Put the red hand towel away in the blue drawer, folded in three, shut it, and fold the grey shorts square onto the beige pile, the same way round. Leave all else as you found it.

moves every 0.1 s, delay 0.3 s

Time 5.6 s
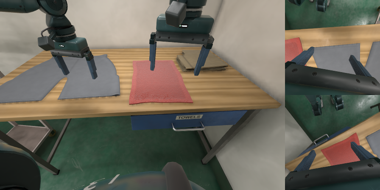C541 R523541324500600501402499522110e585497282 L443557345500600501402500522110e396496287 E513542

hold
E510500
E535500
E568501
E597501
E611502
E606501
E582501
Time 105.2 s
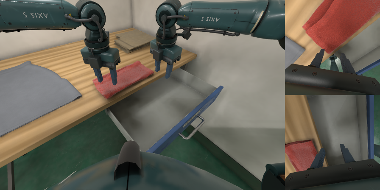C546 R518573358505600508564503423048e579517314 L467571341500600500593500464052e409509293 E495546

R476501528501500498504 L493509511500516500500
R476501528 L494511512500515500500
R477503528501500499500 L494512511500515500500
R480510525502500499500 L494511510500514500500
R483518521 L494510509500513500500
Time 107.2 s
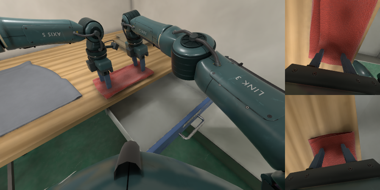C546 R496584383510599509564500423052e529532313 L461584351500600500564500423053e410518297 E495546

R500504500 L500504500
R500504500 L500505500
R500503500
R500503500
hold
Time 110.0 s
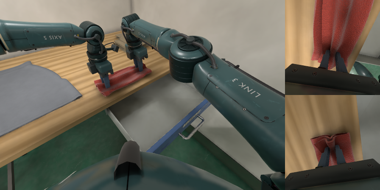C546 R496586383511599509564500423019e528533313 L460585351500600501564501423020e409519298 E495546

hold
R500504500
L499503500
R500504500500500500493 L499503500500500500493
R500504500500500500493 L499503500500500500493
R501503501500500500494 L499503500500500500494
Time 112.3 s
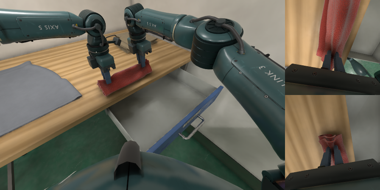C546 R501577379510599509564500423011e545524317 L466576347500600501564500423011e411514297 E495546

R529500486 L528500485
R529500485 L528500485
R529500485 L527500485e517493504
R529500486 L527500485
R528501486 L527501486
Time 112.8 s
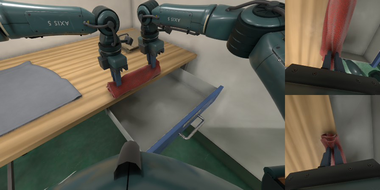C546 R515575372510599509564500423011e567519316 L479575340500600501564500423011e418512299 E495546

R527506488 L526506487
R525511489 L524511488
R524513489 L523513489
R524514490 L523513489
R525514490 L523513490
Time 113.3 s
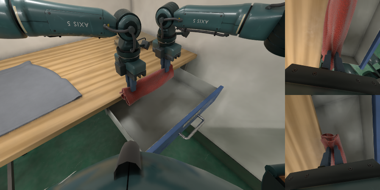C546 R531577364510599509564500423011e584518313 L495577332500600500564500423011e428511302 E495546

R524515490 L522515490
R517517494 L516518493
R511521498 L510521497
R509523500 L507523500
R508524500 L507523500
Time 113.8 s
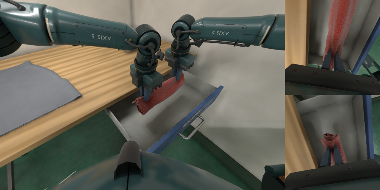C546 R542584359510599509564500423011e595522308 L506584327500600500564500423011e437514304 E495546

R508523500 L507523500
R507523500 L506524500
R505522500 L504524500
R502522501 L501523500
R500522501e496505503 L499522500
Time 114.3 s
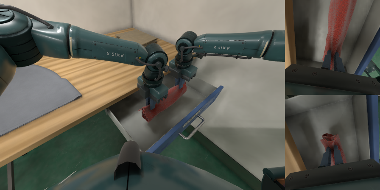C546 R546598359510599508564500423011e598527308 L511598327500600500564500423011e442521306 E495546

R500522500e496506503 L498522500
R501522500 L498523500
R501521500 L499521500
R500513500 L499513500
L499505500
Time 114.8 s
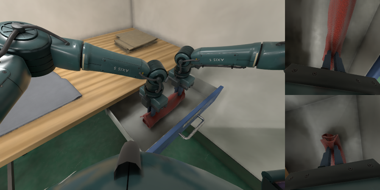C546 R547609359510599508564500423011e596532309 L511608327500600500564500423011e444528308 E495546

hold
hold
R501502501 L499503500
R501504501 L499505500
R500506500 L499506500
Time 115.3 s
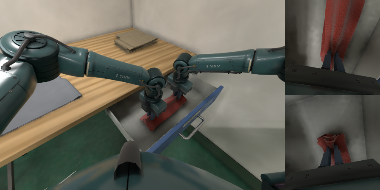C546 R547614359510599508564500423011e596534310 L511613327500600500564500423011e445530308 E495546

R500506500 L499505500
R501506500 L500505500
R501506500 L500506499
R501506500 L499507499
R500506501 L499507499
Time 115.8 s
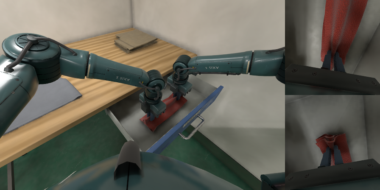C546 R547616359510599509564500423011e595535310 L511616328500600500564500423011e445531308 E495546

R501505501
R501504501500499499500
hold
hold
R501503500500500500511 L500503500500500501511
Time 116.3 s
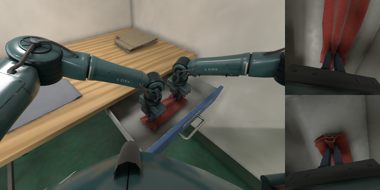C546 R547617359510599509564500423011e595536310 L511617328501600501564500423011e445532308 E495546

R501502500500500500522 L500502500500500501522
hold
hold
hold
R500502501500500500511 L499502499499500500511
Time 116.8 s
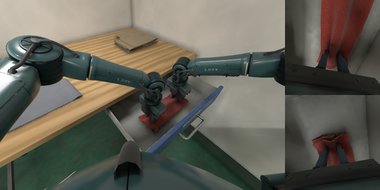C546 R547618359511599509564500423033e595536310 L511617328500600501564501423033e446532308 E495546

hold
hold
hold
R500501500500500500511 L500502500500500500512
hold
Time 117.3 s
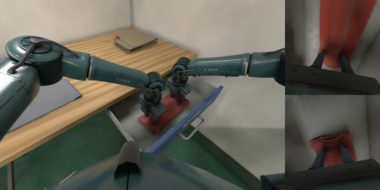C546 R547618359511599509564500423043e595536310 L511617328500600500564500423044e445532308 E495546

hold
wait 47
L500501499
R500497501 L500498499
R500493501 L500493499
R500487501 L499487500
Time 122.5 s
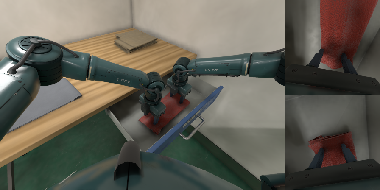C546 R547618359510599509564500423054e595536310 L511617328500600500564500424055e445532308 E495546

R500482500 L500482501e500487499
R500476500 L500476501
R499475500 L500475500
R500483500 L500483500
R500494500
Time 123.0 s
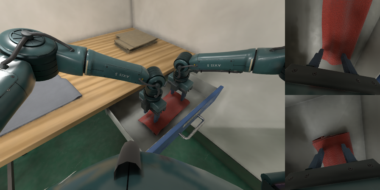C546 R547608359511599509564500423054e597532309 L511608327500600500564500423056e444527308 E495546

hold
hold
hold
R500501499499493500500 L501501500500493500500
R501501499498485500500 L501501499500485500497
R501501499498482500500 L501501498500482500500
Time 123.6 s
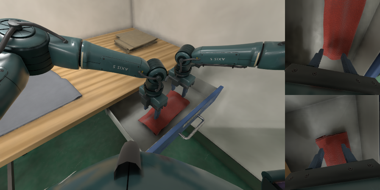C546 R547605359511599509564500423054e597530309 L511605327500600500564500423056e443525307 E495546

R501502499498482500497 L501501498500482501500
R501502498498482500500 L501501498500482501500
R501501498498482501500 L502501498500482500500
R501501499498482501500 L502502497500482500500
R501501499499482500500e503499498 L501502498500482500497
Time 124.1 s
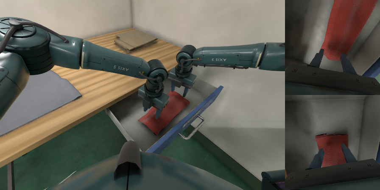C546 R547606358508599509583498444051e599531308 L512605327500600500583500444053e445524307 E495546

R501501499499482500500 L501501498500482500497
R500501499498482500497 L501500498500482500500
R501502498498482500497 L501501498500482500500
R501501498498482501500 L501501498501482500500
R501501499498482501500 L502501498501482500500
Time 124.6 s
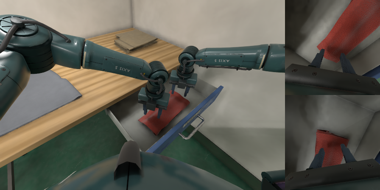C546 R548607358505600508597497475051e600531307 L513606325500600500597500475050e446523307 E495546

R501501499498482500500 L502501498500482501500
R501501499498482500500 L501501498499482501500
R501501499498482500500 L501501498500482500497e504496499
R501501499498482500500 L501501499500482500500
R501501498498482500497e501498499 L501501498500482500500
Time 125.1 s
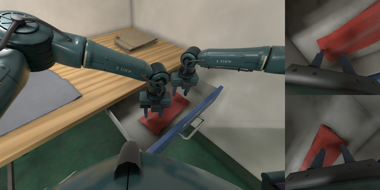C546 R548607357502600506600497509048e602533306 L513607324500600500600500509050e447522307 E495546

R501501498498482500500 L502501498500482500500
R501501498498482500500 L502501498500482500500
R501501499498482501500 L501501498500482500500
R501501499498482501500 L501501498500482500497
R500501498498482500500 L502501498500482500500
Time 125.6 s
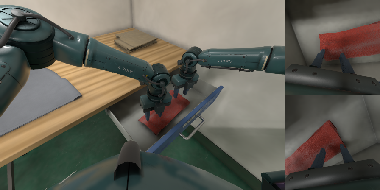C546 R549608356501600503591498542045e602532306 L514607323500600500591500542047e449520306 E495546

R501503498498484500500 L502502498500484500500
R501508498499490500500 L501507498500490500500
R502512498 L501512498
R502515498 L502515498
R502514498 L502515498
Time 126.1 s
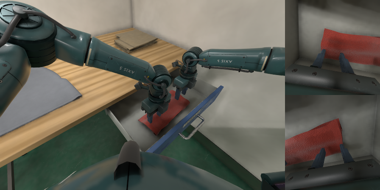C546 R549609355500600500572500569045e602534306 L515609322500600500572500569044e450519306 E495546

R501510499 L501511498
R500506500 L500506499
R500504500 L500504500
R500504500 L500504500
R500504500 L500504500
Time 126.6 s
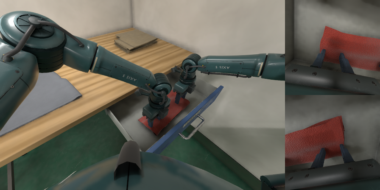C546 R550615354500600500572500569045e602537306 L516615321500600500572500569044e452522306 E495546

R500504500500500500497 L500505500
R500504500500500500508 L500505500
R500504500 L500505500
R500503500
L500503500500500501500
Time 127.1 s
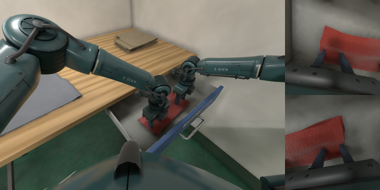C546 R550618354500600500572500569043e602538306 L516617321501600500572500569043e453524307 E495546

hold
hold
hold
hold
R499502499500500500492 L501503501500500500492
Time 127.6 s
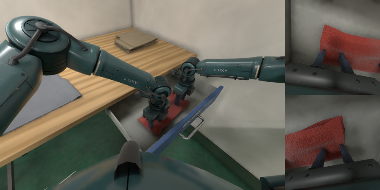C546 R550618355500600500572500569044e602538306 L516617321500600500572500569043e453524307 E495546

R497503497500500500490 L503503502500500500490
R497503497500500500490 L503503503500500500490
R497503497500500500490 L503503503500500500490
R497503497500500500490 L503503503500500500490
R497502496499500500490 L503504502499500500490
R497502496 L503504503499500500490
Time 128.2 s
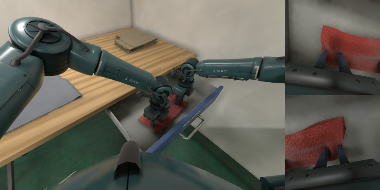C546 R549618353500600500572500569024e602538306 L517617323500600501572499569026e454524307 E495546

R497503497500500500497 L503504503499500500493
R498503498
hold
hold
R500502499499500500493 L501504500500500500492
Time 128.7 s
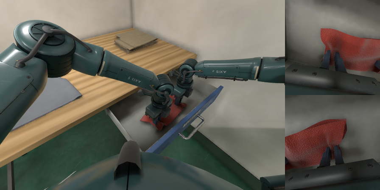C546 R547618352500600501572499569013e601538307 L518617324500600500572500570016e455526307 E495546

R500502499499500500493 L501504500500500500492
R501503500500500500495 L500505500500501500493
R501503500500500500495 L500505500500501500493
L500504499499500500494
hold
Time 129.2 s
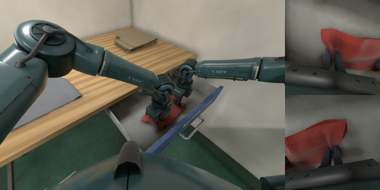C546 R547618352500600501572500569008e601538307 L519617324500600501572499569013e455525307 E495546

hold
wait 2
R500497500 L499500500
R500492501 L499495501
R499489502e499492500 L499492501
R499488502e498490501 L498490501
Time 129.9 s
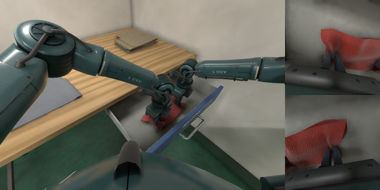C546 R547617352500600500572500569008e601538306 L518616324500600500572499569012e455525307 E495546

R498487501e499493500 L498489501e499492499
R499487501 L498488502
R499487502 L499488501
R499488502 L499489501
R498488502 L498488503
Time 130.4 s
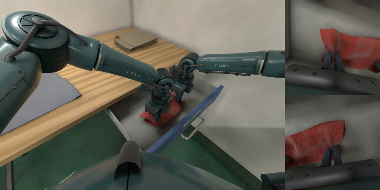C546 R547611352500600500572500569008e601534306 L518611325500600500572500569011e454521306 E495546

R498488502 L497488504
R498488503 L497488504
R498488503 L497488504
R498488503 L497488504
R498488503 L497488504
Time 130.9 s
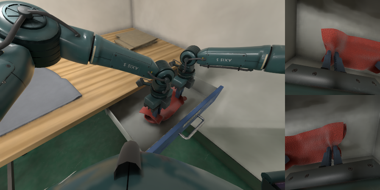C546 R546605353500600500572500569008e601532306 L517604326500600500572500569011e452518305 E495546

R498488503 L496488504
R498489503 L497489504
R498493502 L498494503
hold
L500500500
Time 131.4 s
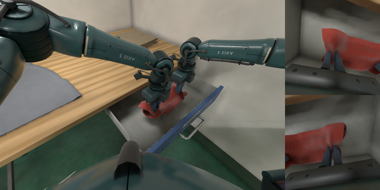C546 R544598355500600500572500569008e600529307 L515597328500600500572500569011e449515305 E495546

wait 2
R497503503 L497502503
R494504507 L494504507
R493505509 L493505509
R493504509 L493504509
R493504509 L492504509
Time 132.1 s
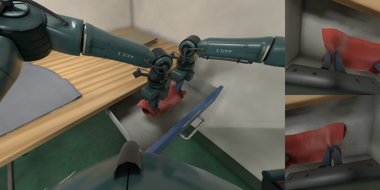C546 R543598356500600500572500569008e598529308 L513598330500600500572500569011e448515305 E495546

R493505508 L493505508
R495508506 L495508505
R498511504 L497510503
R499512503 L498512503
R499512502 L499512502
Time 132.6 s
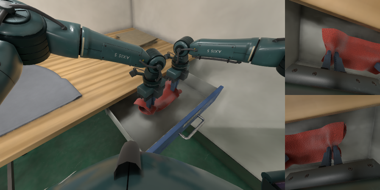C546 R540601361500600500572500569008e593531311 L510601334500600500572500569011e446518306 E495546

R501509499 L501509499
R503507496 L503507496
R504506494 L505506494
R505506494 L505506494
R505506495 L505506495
